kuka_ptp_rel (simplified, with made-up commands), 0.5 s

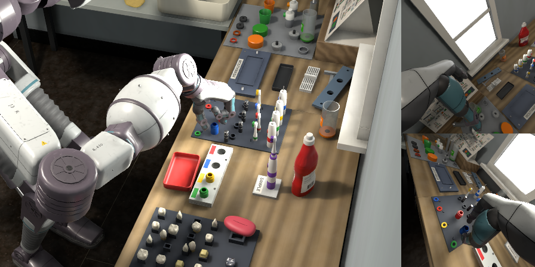R joints 111 20 -95 119 46 -63 51, 543 207 44, 0 -1 -100, 55 83 -1, 18, tips 22 31 153, 23 85 155, 9 55 93. L joints 20 66 56 113 77 -97 3, 513 652 318, 0 0 -100, -100 0 0, 119, tips 21 13 152, 30 -130 154, 6 -130 154. Torso joints 290. Camera 1278 -934 1269, -41 60 -68, 83 55 -2

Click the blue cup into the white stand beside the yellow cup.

R: PTP_REL {A1 -0.68, A2 -0.02, A3 -0.33, A4 -0.35, A5 -0.79, A6 0.32, A7 -0.08}
R: GRIP(18.7)
